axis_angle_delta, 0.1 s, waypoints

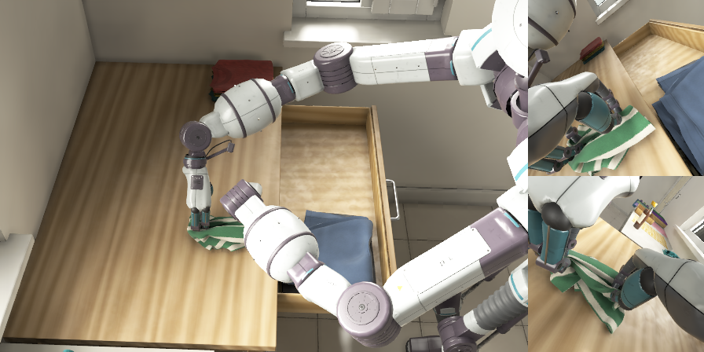R 836 -103 154, 1 3 -100, 3 100 3, 0, tips 22 52 151, 29 72 154, 5 71 153. L 696 -97 172, 0 -3 -100, 2 100 -3, 0, tips 23 -53 151, 30 -71 155, 6 -68 153. Base. Camera 682 1061 1618, -1 -67 -74, -100 1 1

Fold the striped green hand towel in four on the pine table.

right position: 0.0 0.0 -0.1; rotation: -0.99 0.10 -0.08 0.5; thumb: 0.2 1.8 -0.7; index: 0.1 -1.6 -0.5; middle: 0.1 -0.6 -0.2
left position: 0.0 0.0 -0.1; thumb: 0.1 -1.7 -0.7; index: -0.1 1.6 -0.6; middle: 0.0 0.5 -0.2
base: 0.0 0.0 0.0
